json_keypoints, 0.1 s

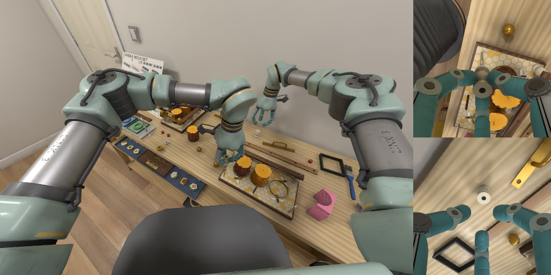R 646 -316 105, 0 0 -100, -93 37 0, 31, tips 0 -24 146, 20 12 146, -20 11 146. L 398 -92 147, 0 0 -100, 98 19 0, 16, tips 0 15 146, 14 -8 146, -14 -8 146. Base. Head -4 45. Camera 110 -4 548, 70 -5 -71, -6 -100 0
{"right": {"points": [645.7, -315.6, 224.5, 669.0, -325.1, 104.5, 622.0, -306.1, 104.5], "thumb": [0.0, -23.5, 146.3], "index": [20.0, 11.6, 146.2], "middle": [-20.4, 11.4, 146.5]}, "left": {"points": [398.2, -92.2, 267.0, 415.3, -88.8, 146.9, 380.3, -95.4, 147.0], "thumb": [0.0, 15.4, 145.9], "index": [13.9, -7.7, 145.7], "middle": [-14.1, -7.7, 145.9]}, "base": [0.0, 0.0, 0.000], "head": [-0.065, 0.786]}

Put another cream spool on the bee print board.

{"right": {"points": [643.9, -319.8, 224.8, 667.4, -329.0, 104.8, 620.5, -310.0, 104.8], "thumb": [0.0, -23.7, 146.4], "index": [20.2, 11.7, 146.3], "middle": [-20.4, 11.2, 146.1]}, "left": {"points": [395.9, -95.6, 267.9, 406.0, -93.2, 147.9, 385.5, -97.1, 147.9], "thumb": [0.0, 3.2, 140.0], "index": [0.8, 1.7, 137.7], "middle": [-0.9, 2.0, 137.9]}}
